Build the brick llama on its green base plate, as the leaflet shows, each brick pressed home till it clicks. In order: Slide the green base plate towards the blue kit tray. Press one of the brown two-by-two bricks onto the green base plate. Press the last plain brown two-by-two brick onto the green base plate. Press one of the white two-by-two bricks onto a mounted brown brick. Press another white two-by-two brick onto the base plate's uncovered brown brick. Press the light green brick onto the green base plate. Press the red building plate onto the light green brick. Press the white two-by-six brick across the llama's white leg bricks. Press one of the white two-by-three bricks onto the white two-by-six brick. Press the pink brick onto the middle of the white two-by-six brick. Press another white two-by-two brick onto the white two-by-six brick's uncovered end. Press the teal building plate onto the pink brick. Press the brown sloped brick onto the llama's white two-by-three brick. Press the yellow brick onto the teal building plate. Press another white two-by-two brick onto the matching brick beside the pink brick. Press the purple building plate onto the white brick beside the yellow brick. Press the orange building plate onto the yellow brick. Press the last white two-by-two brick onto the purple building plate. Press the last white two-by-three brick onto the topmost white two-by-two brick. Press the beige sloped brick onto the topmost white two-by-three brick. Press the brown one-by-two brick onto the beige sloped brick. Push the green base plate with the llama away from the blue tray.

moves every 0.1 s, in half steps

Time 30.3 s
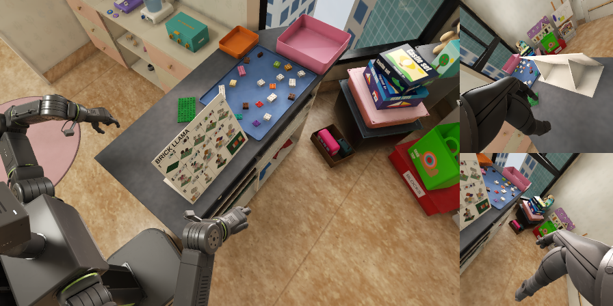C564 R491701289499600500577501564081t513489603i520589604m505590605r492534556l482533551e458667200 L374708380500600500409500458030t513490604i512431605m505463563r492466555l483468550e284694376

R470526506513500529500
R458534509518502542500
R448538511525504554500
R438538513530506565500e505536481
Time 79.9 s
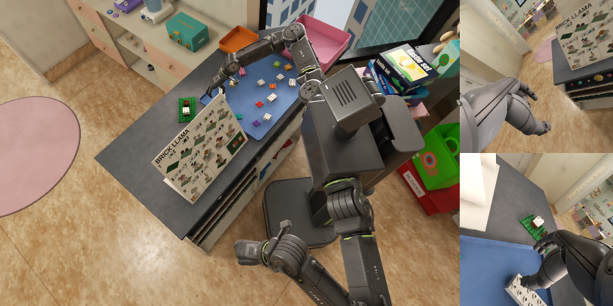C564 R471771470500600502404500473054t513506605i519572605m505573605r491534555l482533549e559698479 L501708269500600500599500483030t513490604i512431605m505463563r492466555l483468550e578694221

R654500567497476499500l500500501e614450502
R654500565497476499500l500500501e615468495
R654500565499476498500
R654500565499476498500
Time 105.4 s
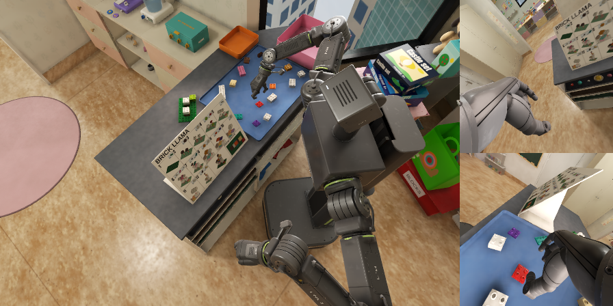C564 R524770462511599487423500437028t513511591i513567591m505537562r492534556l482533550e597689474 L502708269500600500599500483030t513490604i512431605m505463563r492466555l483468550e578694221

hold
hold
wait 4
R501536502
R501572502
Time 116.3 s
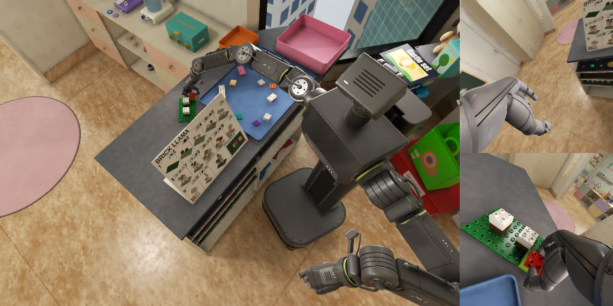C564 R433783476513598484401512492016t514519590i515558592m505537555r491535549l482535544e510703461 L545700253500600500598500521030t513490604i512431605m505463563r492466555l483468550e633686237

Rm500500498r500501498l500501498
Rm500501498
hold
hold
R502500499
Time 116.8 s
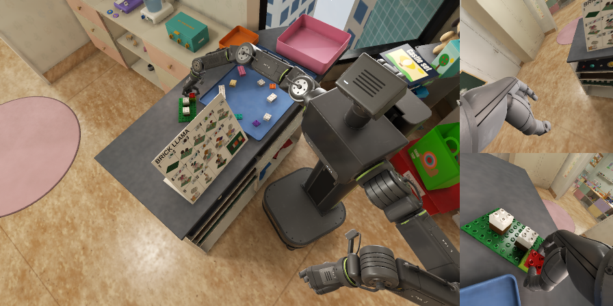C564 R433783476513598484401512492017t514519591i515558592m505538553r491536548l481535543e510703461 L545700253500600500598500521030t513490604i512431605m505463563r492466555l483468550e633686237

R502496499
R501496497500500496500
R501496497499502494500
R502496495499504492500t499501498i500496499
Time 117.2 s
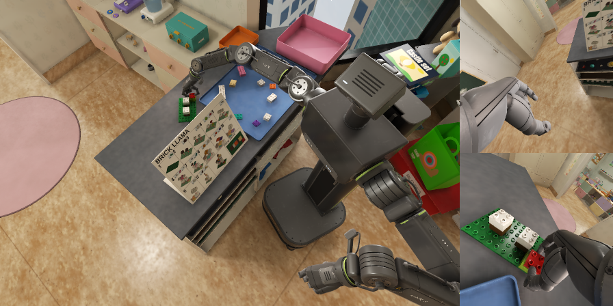C564 R433783476515598484401514492017t514519591i514558592m505538553r491536548l481535543e509703461 L545700253500600500598500521030t513490604i512431605m505463563r492466555l483468550e633687237

R502496495499504492500i500497499m500499502r500499501l501499501
R502498495r500499502l501499502
R501502497t500501499m500499503
R501506497r500499502l500499502
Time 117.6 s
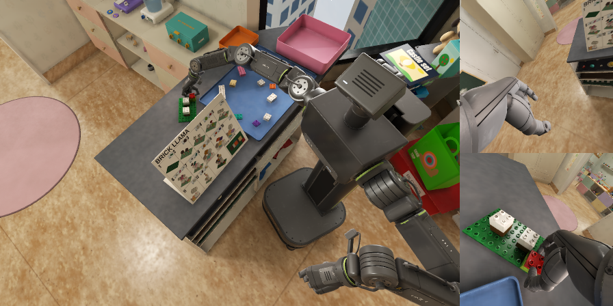C564 R433783475518597483402517494017t514518590i514558592m505537556r491535549l482534545e508703460 L545700253500600500598500521030t513490604i512431605m505463563r492466555l483468550e633687237

R502508499
R502510499
R502512499
R502512499
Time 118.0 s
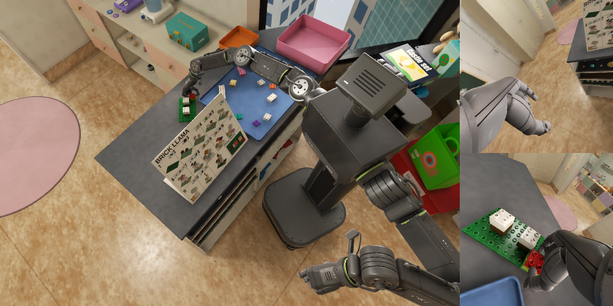C564 R433784475518597483402517494017t514518590i514558591m505537556r491535550l482533546e508704459 L545700253500600500598500521030t513490604i512431605m505463563r492466555l483468550e633687237

R502512499t500502500i501496500
Rm500500499r500501499l501501499
R502510499t500503499r500501498
Ri500496500m500501498
Rl500500499
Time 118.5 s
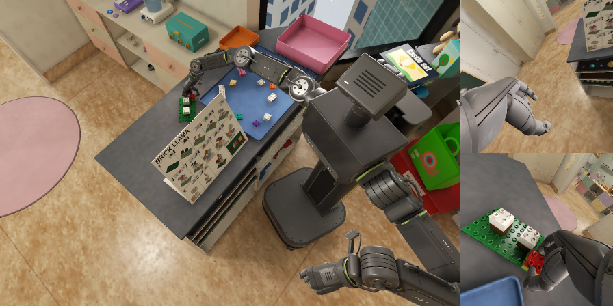C564 R433784476517597483402517494017t515518590i515557591m505537555r492536549l482534545e508705459 L545700253500600500598500521030t513490604i512431605m505463563r492466555l483468550e633686237

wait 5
R502504499t500501499i500498500
R502498499t501500500i500499500
R502494499504500505500t500499500i500501500
R504492498512500512500t500498500i500502500
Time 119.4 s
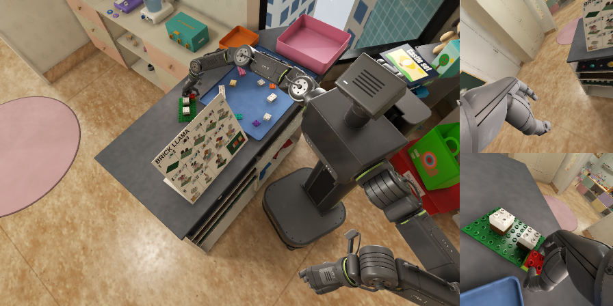C564 R433784475517597484402517494018t515518591i514558590m505538554r492535549l482534544e508704460 L545700253500600500598500521030t513490604i512431605m505463563r492466555l483468550e633687237

R505482502524498525500t500497500i500503500
R508474503529498533500t499497500i499503500
R507474501522498527500t499497500i499505500m500499503r500499502l500500501
R504484498512498517500i499504501m500500505r500499504l500500503
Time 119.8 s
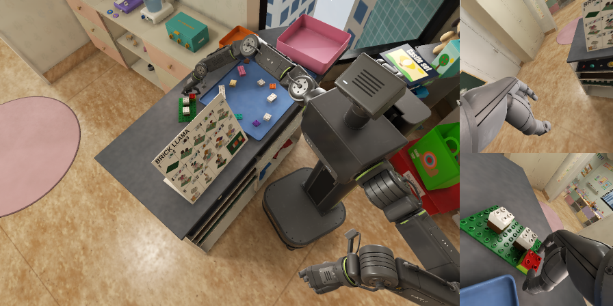C564 R433781476503600498400502494023t514514590i514561590m505538555r492535549l482534544e516697467 L545700253500600500598500521030t513490604i512431605m505463563r492466555l483468550e633687237

Rm500500505l500499502
Ri500502501m500500505r500500503l500500501
Rl501499503
Rr500500502
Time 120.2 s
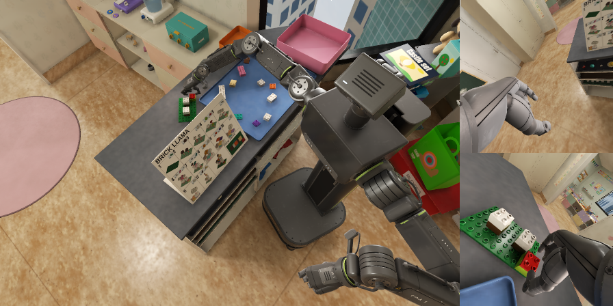C564 R433781476500600500400500494025t514513590i513565592m505537561r492535553l482534547e517696467 L545700253500600500598500521030t513490604i512431605m505463563r492466555l483468550e633686237

Rt500506500i500494500m500500501r500499503l501499503
Rt501511500i501488500l500500502
R502498499t501511500
Rt501508500i501495500
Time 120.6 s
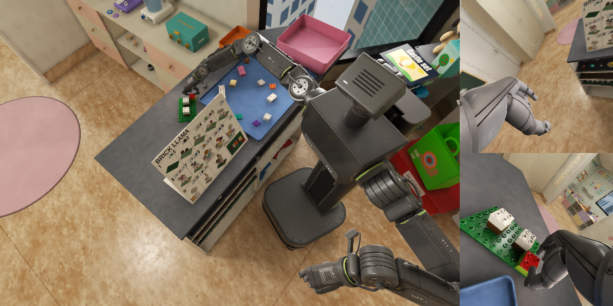C564 R433781476500600500400500494012t514522591i514556592m505537562r492534556l482533550e517696467 L545700253500600500598500521030t513490604i512431605m505463563r492466555l483468550e633687237

Rt500499500i500499499
Rt500497499i501496498m500500499r500500498l500500499
Rt500497500i500498500m500500501r500500499l501500500
Rt500502500l501500500
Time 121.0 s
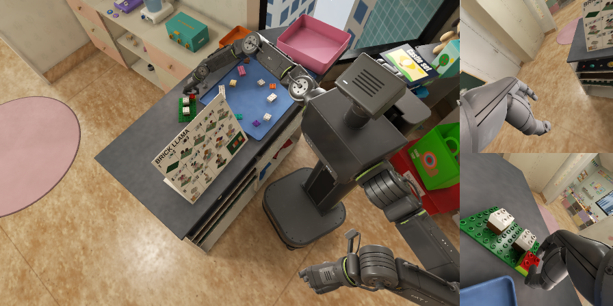C564 R433781476500600500400500494010t514522590i515552591m505537562r492534555l482533550e517696467 L545700253500600500598500521030t513490604i512431605m505463563r492466555l483468550e633687237

Rt500504500r500500501
Rt500501500i500499500
Rt500503499i500496499m500500498r500500499l500500499
Rt500499500i500499500m500500499r500501500l499500500
Rt500503499i500498499r500500499l500500499
R502500499t500501500i500502500m500500501r500500501l500500501
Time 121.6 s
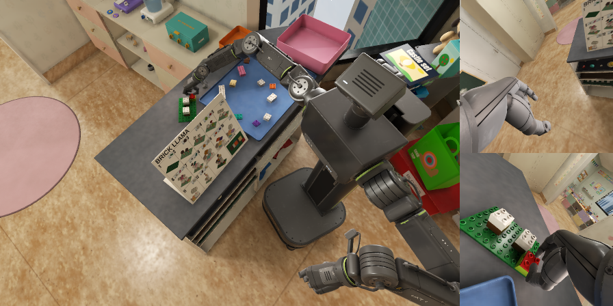C564 R433781476500600500400500494006t514526590i515551591m505537561r492534555l482533549e517696467 L545700253500600500598500521030t513490604i512431605m505463563r492466555l483468550e633687237

R502502499
R502504499t500500501
R502506499
R502508499
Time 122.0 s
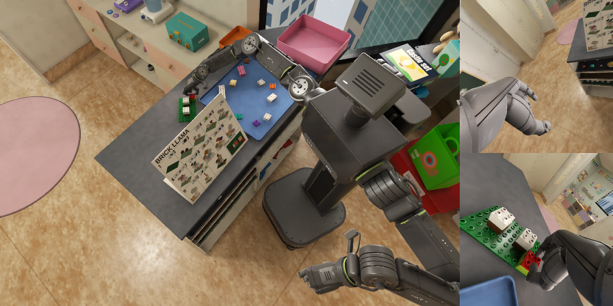C564 R433781476500600500400500494006t514526591i515552591m505537562r492534556l482533550e516696467 L545700253500600500598500521030t513490604i512431605m505463563r492466555l483468550e633687237

R502510499
R503514501
R503516501
R500518500i499500501
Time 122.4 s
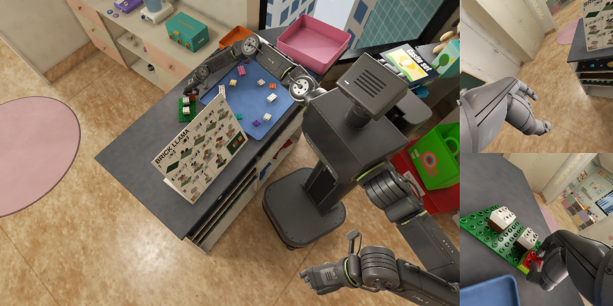C564 R433782476499600499400499494005t515527589i515553591m505537562r492534556l482533550e516697466 L545700253500600501598500521030t513490604i512431605m505463563r492466555l483468550e633686237

R500520500t500499502i499500501
R500520500t500499502i500499500
Rt501502501i501497498m500500498r500500498l500500498
Rt501503501i501495498m500500497
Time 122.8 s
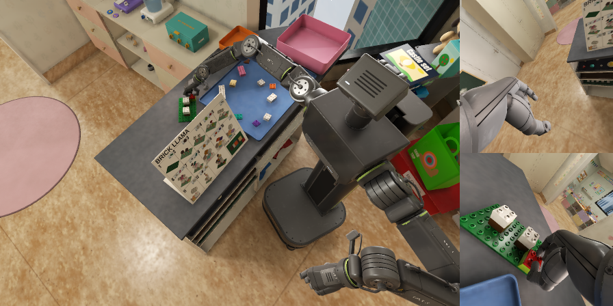C564 R433783476499600499400499494005t514528587i515553591m505537561r492534555l482533549e515698466 L545700253500600501598500521030t513490604i512431605m505463563r492466555l483468550e633686237

R500512500r500500497l501500498
R500504500m500500497l501500498
R500492500m500500497r500500498
R500478500
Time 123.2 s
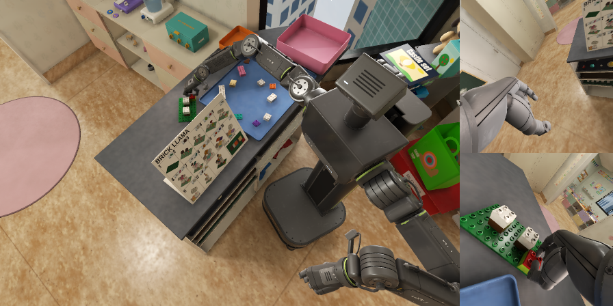C564 R433783476500600499400500494002t515530588i515551591m505537557r492534552l483533547e515697466 L545700253500600500598500521030t513490604i512431605m505463563r492466555l483468550e633687237

R502474499m500500497r500500498l500500498
R503476501t500499501i500500501r500500498
Rt499496502i499504502m500500505r500501503l500500503
Rm500499506l500501503
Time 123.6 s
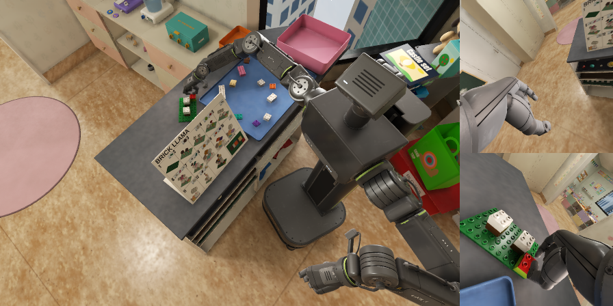C564 R433779476500600500400500494003t515528589i515551591m505536558r492534552l482533547e517696467 L545700253500600500598500521030t513490604i512431605m505463563r492466555l483468550e633687237

Rm500500506
Rm500500502r500500502l500500502
Rt500499500m500501501
R503484501t500494501i499506500m500500501
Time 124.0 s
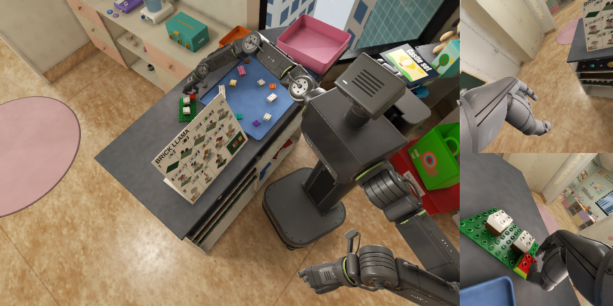C564 R433779476500600500400500494006t514526590i515553592m505537562r492534555l482533550e517696467 L545700253500600500598500521030t513490604i512431605m505463563r492466555l483468550e633687237

R503464501t500492500i499508500
R502448499
R501442497
R502454499
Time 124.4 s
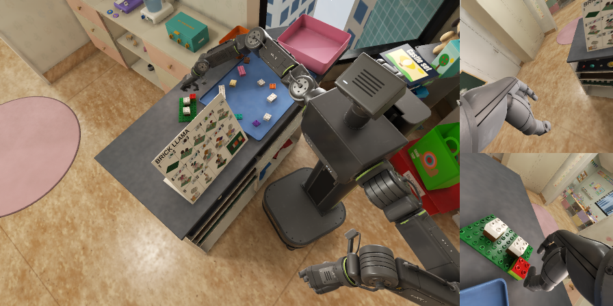C564 R433772476500600500400500494017t514519590i514561592m505536562r492534555l482533550e520693469 L545700253500600500598500521030t513490604i512431605m505463563r492466555l483468550e633687237

R502472499
hold
R502496499
hold
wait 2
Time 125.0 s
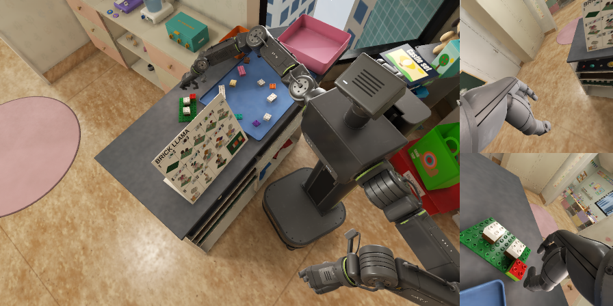C564 R433770476500600500400500494018t514519590i514561592m505536562r492534555l482533550e521692470 L545700253500600500598500521030t513490604i512431605m505463563r492466555l483468550e633687237

Rt500497505i500504506m500500506
Rt500488512i501514513m499504522
Rt500478513i503523512m499524537
Rt500475508i505520506m498545535
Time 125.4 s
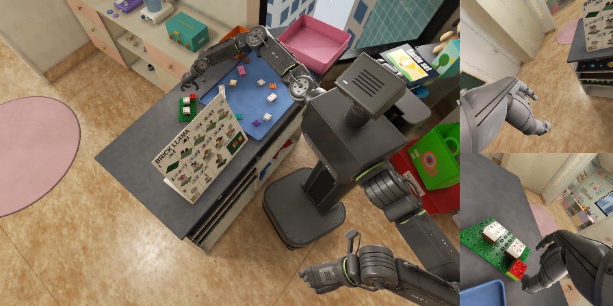C564 R433770476500600500400500494047t514503603i515580605m503547592r492534555l482533550e521692470 L545700253500600500598500521030t513490604i512431605m505463563r492466555l483468550e633687237

Rt499483502i505511501m500547521
Ri504506500m502534507
Rt499496499m502516500
Ri501502500
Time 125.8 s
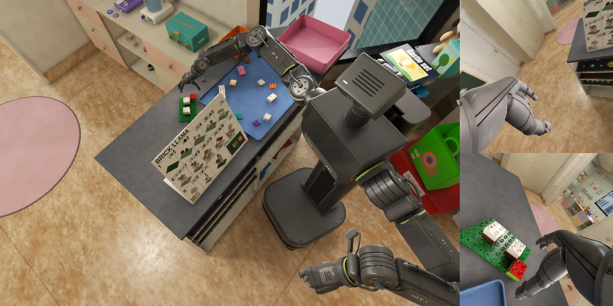C564 R433770476500600500400500494081t513490603i520589604m505589606r492534555l482533550e521692470 L545700253500600500598500521030t513490604i512431605m505463563r492466555l483468550e633687237

R504498500t499506501i500496501m501499499
R516498502t499513501i500489501m500492500
R533500506t500515501i500487501m500488500
R565500509t500506500i500489500m500487500
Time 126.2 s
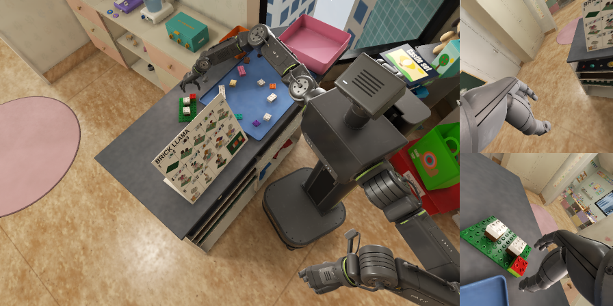C564 R436770477500600500400500494063t513503604i520577606m505580605r492534555l482533550e523691471 L545700253500600500598500521030t513490604i512431605m505463563r492466555l483468550e633687237

R595500514t500505500i500497500m500494500
R621500518500498500500i500497500m500495500
R632500520t500507500i500500499m500499500
R634502519t500501500m500498500
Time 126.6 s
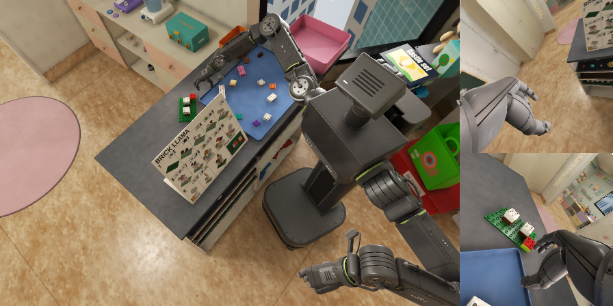C564 R455770480499600500400499493054t513507604i520573605m505575605r492534555l482533550e535683475 L545700253500600500598500521030t513490604i512431605m505463563r492466555l483468550e633687237

R629502517499498498500t500502500i500501500
R606502514t500498500i500499500m500498500
R578502510
R545502505
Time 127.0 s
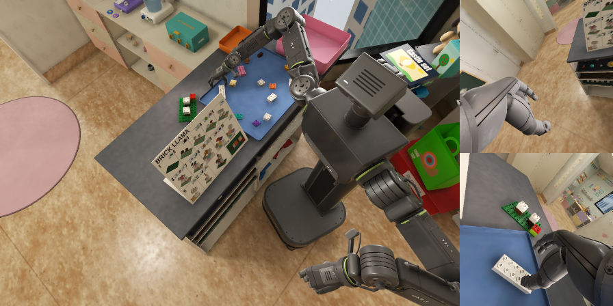C564 R472770483500600500400500492054t513506604i520573605m505573605r492534555l482533550e549678478 L545700253500600500598500521030t513490604i512431605m505463563r492466555l483468550e633686237

hold
hold
hold
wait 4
R501524502t500505500i500494500m500495500
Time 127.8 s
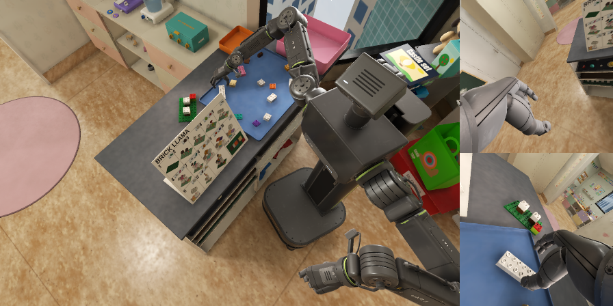C564 R473771483500600500400500492054t513506604i520573605m505573605r492534555l482533550e552679478 L545700253500600500598500521030t513490604i512431605m505463563r492466555l483468550e633686237

R501552502
R500570500t500505500i500494500m500495500
R500570500t500505500i500495500m500495500
R502552499t500504500i500495500m500495500
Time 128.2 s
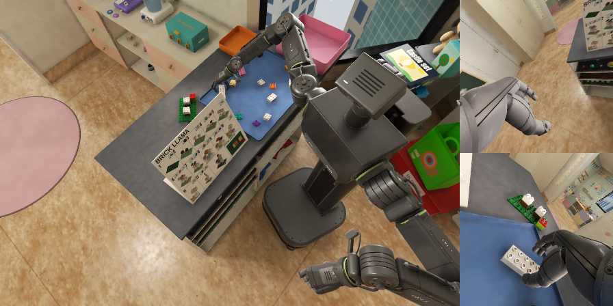C564 R473780483500600500400500492043t513511604i520566605m505567605r492534555l482533550e549686478 L545700253500600500598500521030t513490604i512431605m505463563r492466555l483468550e633686237

R503534501t500504500i500495500m500495500
Rt500504500i500496500m500495500
R502506499t500504500i500496500m500495500
Rt500504500i500496500m500495500
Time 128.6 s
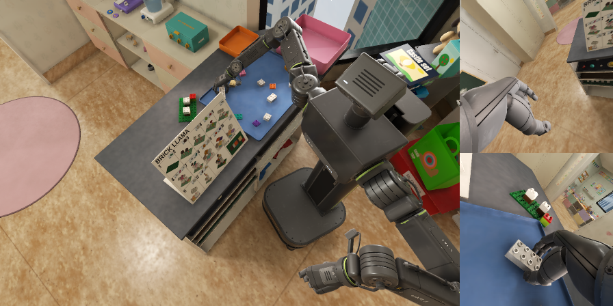C564 R473785483500600500400500492032t513516604i520560605m505561605r492534555l482533550e549690478 L545700253500600500598500521030t513490604i512431605m505463563r492466555l483468550e633686237

Rt500504500i500496500m500495500
Rt500499500i500496500m500499500
Rt501514497i499495499m500494498r500500499l500500499
Rt503530490i499488497m499487495r500500497l500500498
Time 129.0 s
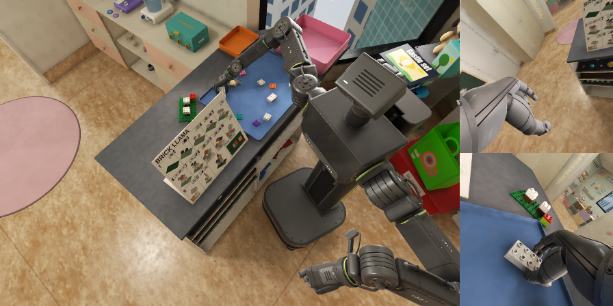C564 R473785483500600500400500492028t513518604i520558605m505558605r492534555l482533550e549690478 L545700253500600500598500521030t513490604i512431605m505463563r492466555l483468550e633686237

Rt505541481i498483493m499482491
Rt504538482i498482493l501500498
Rt504539482i497479493m500479491r500500498l501500498
Rt504538482r500500498
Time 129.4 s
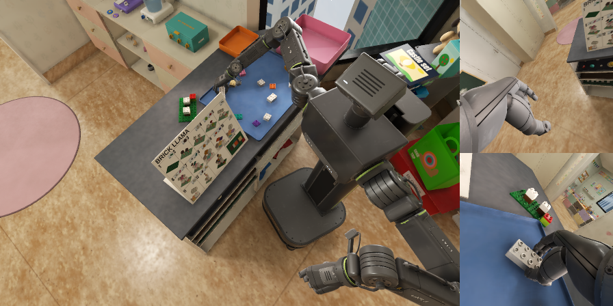C564 R473785483500600500400500492025t513520604i519558605m507558605r492534552l483533547e549690478 L545700253500600500598500521030t513490604i512431605m505463563r492466555l483468550e633686237

Ri498479493r500500498l500500498
R502488499
R502470499r500500498l500500498
R484444494
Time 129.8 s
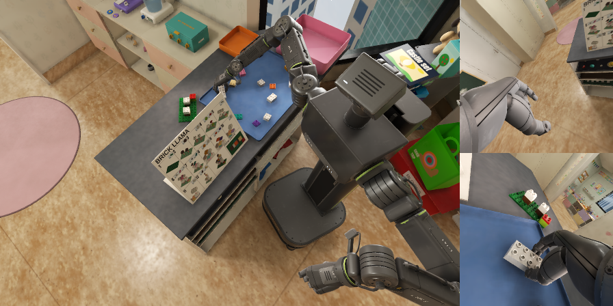C564 R473782483500600500400500492025t512519604i521557605m509558605r492534550l482533545e549688478 L545700253500600500598500521030t513490604i512431605m505463563r492466555l483468550e633686237

R456420478
R417414459t506539481i497481493m495479490r499501498l500501498
R385428440
R365452427
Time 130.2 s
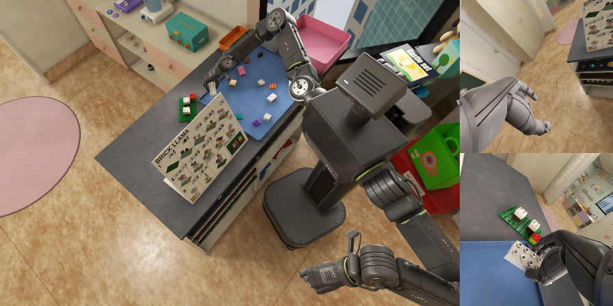C564 R459769476500600500400500492025t512519604i521557605m506558605r491535548l482534543e540678476 L545700253500600500598500521030t513490604i512431605m505463563r492466555l483468550e633686237

R355470420
R355486420t507539481r500501499l500501500
R358500426499502503500
R382514442
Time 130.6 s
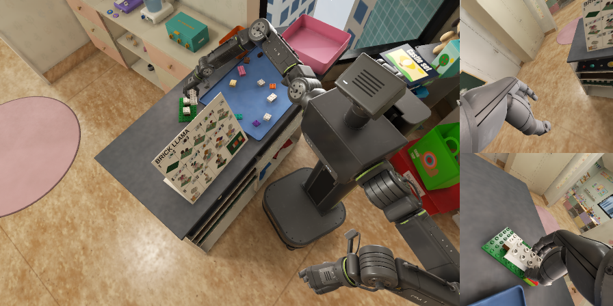C564 R434767463501600500400501492025t513519604i521557605m505557605r491535547l482535543e523684471 L545700253500600500598500521030t513490604i512431605m505463563r492466555l483468550e633686237

R418526461
R456530478
R481526491
R495520498
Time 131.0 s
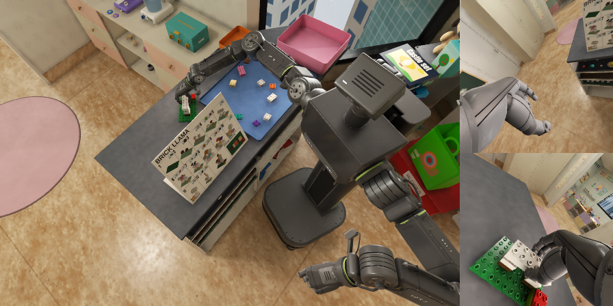C564 R426772459500600499400500493025t513519604i521557605m505557605r491535547l482535543e516695467 L545700253500600500598500521030t513490604i512431605m505463563r492466555l483468550e633687237

R500512500
R502510499
R502506499
hold
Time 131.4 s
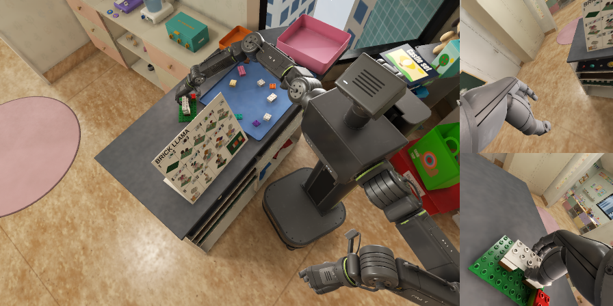C564 R426774459500600500400500493025t513519604i521557605m505557605r491535547l482535543e516696466 L545700253500600500598500521030t513490604i512431605m505463563r492466555l483468550e633687237

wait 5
R503498501
R503496501
R502494504500502500500t507539481i496480492m499480491r500501500
R502494506500504500500
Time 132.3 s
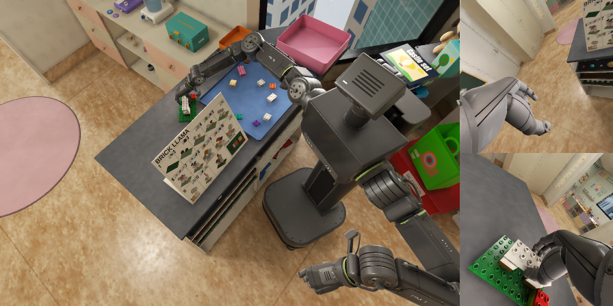C564 R426774459500600500400500494025t515519605i520557605m505557605r492536547l482535543e516696466 L545700253500600500598500521030t513490604i512431605m505463563r492466555l483468550e633687237

hold
hold
Rt501539481m499483492
hold
